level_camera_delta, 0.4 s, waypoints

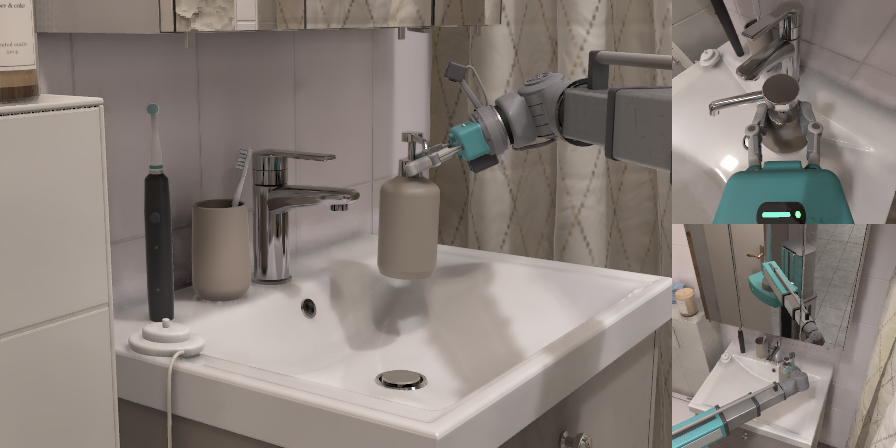R 100 197 1348, -92 40 -7, -7 1 100, 32. Camera 353, 0 20 98, 100 0 0

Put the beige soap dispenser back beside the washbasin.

R429499590500546501468
